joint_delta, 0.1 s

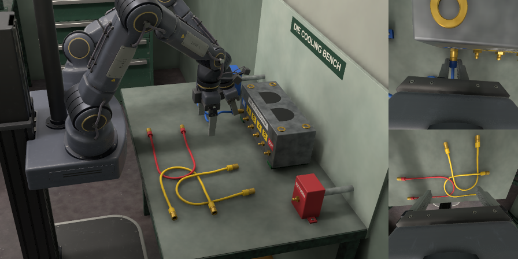R joints -11 24 1 110 -26 52 29, 414 -165 224, 0 0 -100, 0 -100 0, 110. L joints -4 62 1 81 -50 28 43, 619 137 58, 32 0 -95, -2 -100 -1, 18. Torso joints 528. Base. Camera 42 -1366 1034, 22 80 -56, 97 -25 3

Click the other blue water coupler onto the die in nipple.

R500498500502500500501500 L494492490523473474533492 B500500500
